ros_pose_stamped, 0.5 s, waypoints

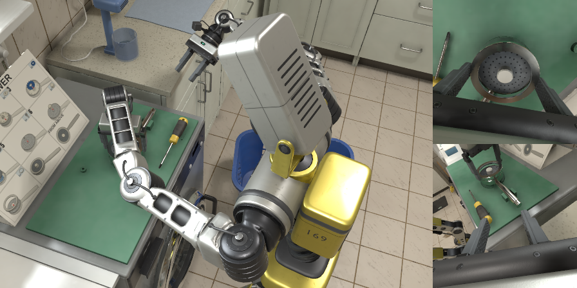R 503 -332 997, 25 81 -54, 96 -30 0, 54. L 547 -38 916, 1 -1 -100, 92 39 0, 107. Base. Camera -57 604 1996, 26 -57 -78, -89 -46 3
right_pose: {position: {x: 0.5031, y: -0.3318, z: 0.9967}, orientation: {x: -0.705, y: -0.521, z: -0.388, w: 0.284}}
right_gripper: {position: 0.0538}
left_pose: {position: {x: 0.5473, y: -0.0382, z: 0.9163}, orientation: {x: 0.550, y: 0.835, z: -0.002, w: 0.004}}
left_gripper: {position: 0.1065}
base: {forward: 0.0000, left: 0.0000, turn_left: 0.000}

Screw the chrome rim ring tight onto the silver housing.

right_pose: {position: {x: 0.5029, y: -0.3317, z: 0.9963}, orientation: {x: -0.705, y: -0.521, z: -0.388, w: 0.284}}
left_pose: {position: {x: 0.5473, y: -0.0371, z: 0.9036}, orientation: {x: 0.550, y: 0.835, z: -0.002, w: 0.004}}
left_gripper: {position: 0.0956}
